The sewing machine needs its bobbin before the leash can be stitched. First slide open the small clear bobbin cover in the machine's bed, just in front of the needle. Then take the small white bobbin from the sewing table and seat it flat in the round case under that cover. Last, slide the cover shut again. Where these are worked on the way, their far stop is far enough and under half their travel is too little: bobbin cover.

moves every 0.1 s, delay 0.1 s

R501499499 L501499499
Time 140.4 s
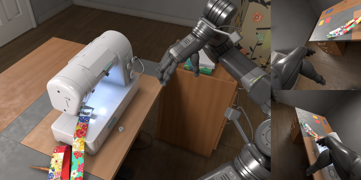C541 R537616398500600500407500464096t515488623i521606624m504606625r487607622l472604602e584623455 L539632307500600500593500536096t515512623i521394624m504394625r487393622l472396602e586593241

Rm500498500
Ri498500500m500481499r500489501l500498501
Ri496500500m500456485r500458494l502476507
Ri495500500m502444462r502436467l506446496
Rm502457456r503447447l507438468
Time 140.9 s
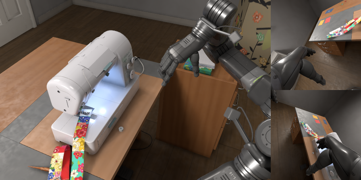C541 R537616398500600500407500464081t515488623i518606624m504563611r488565615l474579609e584623455 L539632307500600500593500536096t515512623i521394624m504394625r487393622l472396602e586593241

Ri498500500m502481467r502475452l504460454
Rm501495486
Rm500498493l501500485
Ri499499500m500500495r500500498l501500494
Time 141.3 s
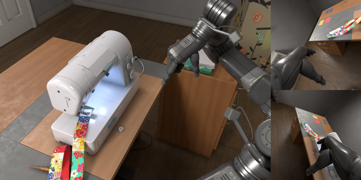C541 R537616398500600500407500464071t515488623i516605624m506543578r490540567l478539564e584623455 L539632307500600500593500536096t515512623i521394624m504394625r487393622l472396602e586593241

R497502500498505501500t500506501i499494501l501500496
R491507502496512502500t500511501i500489501
R484513504493517503500t500512501i500486501e510509505
R479517505492519503500t500513500i500487500e511511505
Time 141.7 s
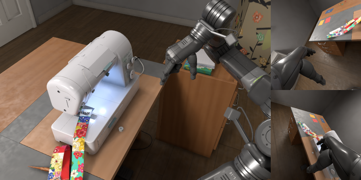C541 R533619399498600495403497477056t515498624i515594625m506544574r490540567l479539560e587625455 L539632307500600500593500536096t515512623i521394624m504394625r487393622l472396602e586593241

R475520505492519503500t500513500i500487500e509512503 Le498500501
R474521504493519503500t500513500i500488500e508510502
R474521504493519504500t500514500i500487500
R475521505493519503500t500512500i500488500
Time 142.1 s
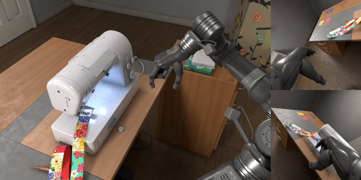C541 R523627400491599486400492504033t515513624i515578625m506544574r490540567l479539560e590629456 L539632307500600500593500536096t515512623i521394624m504394625r487393622l472396602e586593241

R474520505492520504500t500510500i500495500
R475521504492520504500t500507500i500495500
R475521504493519504500t500502499i500494499r500500499e498505499 Le499499501
R475521504493519503500t501516496i502479495m500500498r500500497l500500498e495504498
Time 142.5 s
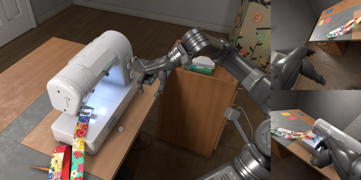C541 R511636402482596479406489532019t515523624i515571625m506544574r490540566l479539560e590630457 L539632307500600500593500536096t515512623i521394624m504394625r487393622l472396602e586593241

R474520504492519503500t500499500i500499500m500500501r500501500l501500500
R475521504492519503500t501514497i502489497m500500499r500501499l500500499
R474521505493520503500t500494502i499510503m500500502r500500501l500500501
R474521505493520504500t500496501
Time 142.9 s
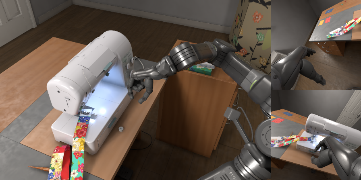C541 R500645404472593474418491557005t516532622i517560623m506544573r490540565l479539559e587629455 L539632307500600500593500536096t515512623i521394624m504394625r487393622l472396602e586593241

R475521504493519504500t499492502i498509502m500500501r500500501
R475521504492519504500
R475521504492520503500
R475521504492520503500
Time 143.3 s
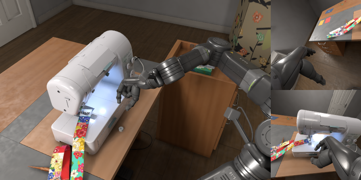C541 R489654406461588474437495577017t515524624i515569625m506544575r490540566l478539560e580626453 L539632307500600500593500536096t515512623i521394624m504394625r487393622l472396602e586593241

R475520504493519503500
R475521504493519503500
R475520504492520503500
R475521504492520503500
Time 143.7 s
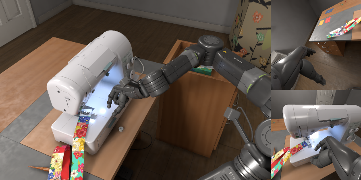C541 R478663408451584477460502592017t515524624i515569625m506544575r490540566l478539560e571622448 L539632307500600500593500536096t515512623i521394624m504394625r487393622l472396602e586593241

R477519504492520504500
R480516504493519504500
R485512504494518503500
R489508503495514502500
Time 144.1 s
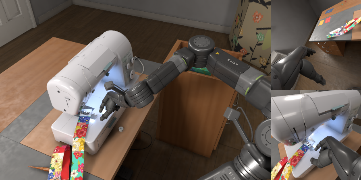C541 R469670410442579483485510598017t515524624i515569625m506544574r490540566l478539560e562619441 L539632307500600500593500536096t515512623i521394624m504394625r487393622l472396602e586593241

R494505501496509501500
R498501500498504501500e494479492 Le500500501
R501499500
hold
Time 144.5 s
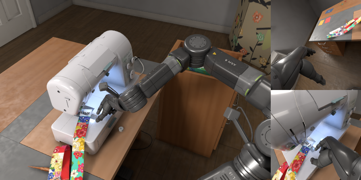C541 R466671411439578485493514599017t515524624i515569625m506544574r490540566l478539560e559614438 L539632307500600500593500536096t515512623i521394624m504394625r487393622l472396602e586593241

hold
hold
hold
hold
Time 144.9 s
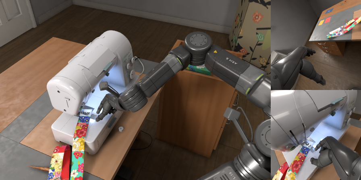C541 R467672411440578485493514599017t515524624i515569625m506544574r490540566l478539560e559614438 L539632307500600500593500536096t515512623i521394624m504394625r487393622l472396602e586593241

hold
hold
R502498499
R502497499
R502496499
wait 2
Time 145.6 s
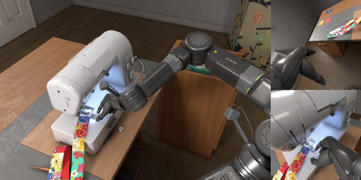C541 R467672411440578485493514599017t515524624i515569625m506544574r490540566l478539560e559614438 L539632307500600500593500536096t515512623i521394624m504394625r487393622l472396602e586593241

hold
R494504501
R487510503
R487513504e489495489 Le500500501
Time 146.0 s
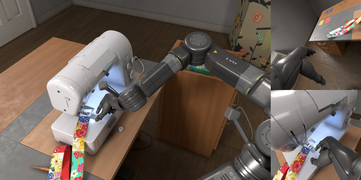C541 R464674411440578485493514599017t515524624i515569625m506544574r490540566l478539560e557614437 L539632307500600500593500536096t515512623i521394624m504394625r487393622l472396602e586593241

R491512503
R497510501
R502508500
R507506498
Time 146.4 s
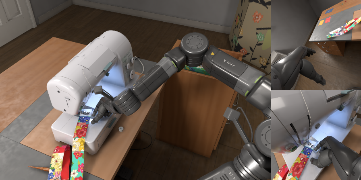C541 R462678412439578485493513599017t515524624i516568625m506544574r490540566l478539560e555613434 L539632307500600500593500536096t515512623i521394624m504394625r487393622l472396602e586593241

R510506496
R513505494
R516504494i498502501
R519503493i498503501 L501499500
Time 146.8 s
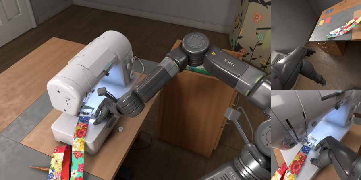C541 R466678411439578485493513599016t515524624i516567625m506544574r490540566l478539560e557613436 L539632307500600500593500536096t515512623i521394624m504394625r487393622l472396602e586593241

R518503492i498504501
R516503493i498505501
R513503495i497505501
R509503497i497505501
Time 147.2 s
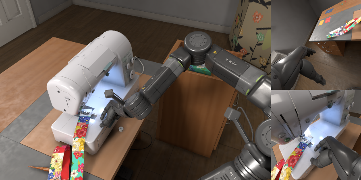C541 R471678408439578485493513599016t515524624i516567625m506544574r490540566l478539560e558613438 L539632307500600500593500536096t515512623i521394624m504394625r487393622l472396602e586593241

Ri497506500
hold
hold
Ri498506501
R503500500
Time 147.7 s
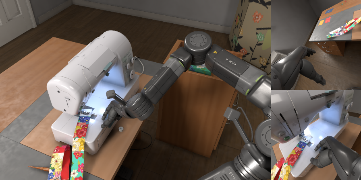C541 R472678408439578485492513599017t515524624i515568625m506544574r490540566l478539560e559613438 L539632307500600500593500536096t515512623i521394624m504394625r487393622l472396602e586593241

R502494501
R507490500500500499500i498506501
R518488497502498500500i499503500
R530493498504496501500i501497500
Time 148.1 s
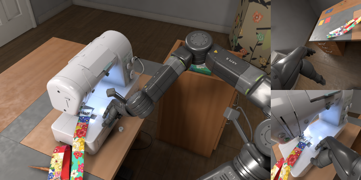C541 R474675407440578485492512599020t515524624i514574626m506544574r490540566l478539560e561613440 L539632308500600500593500536096t515512623i521394624m504394625r487393622l472396602e586593241

R537503503506494501500i501496499
R536514510507493500500i501496499
R531523515507493500500
R522527516506494500500i500499500
